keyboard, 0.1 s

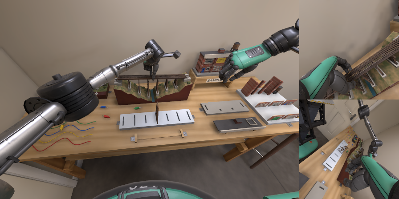R 325 280 378, -2 97 26, -100 0 -9, 17, tips 15 30 124, 24 63 125, 6 63 125, -10 40 66, -21 39 59. L 19 389 552, -4 100 0, 9 0 -100, 30, tips 15 -24 124, 23 -69 125, 7 -69 125, -10 -42 56, -22 -42 51. Base. Head -6 46. Camera 1438, 0 73 68, 100 0 0

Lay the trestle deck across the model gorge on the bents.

L> f2 x15
